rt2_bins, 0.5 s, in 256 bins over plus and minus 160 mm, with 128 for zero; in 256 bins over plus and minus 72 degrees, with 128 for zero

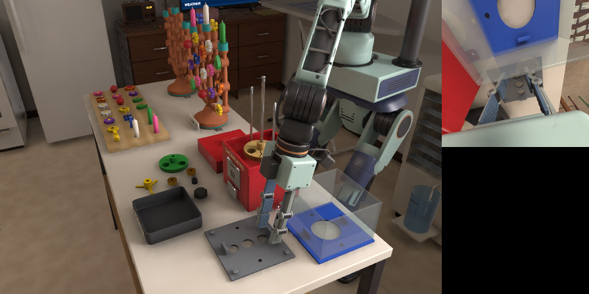R 635 327 33, 22 -3 -98, 16 99 1, 42. Base. Camera 1033 771 578, -46 -73 -51, -84 55 -3

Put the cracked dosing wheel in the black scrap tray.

0 128 127 189 128 128 128 177 128 128 128
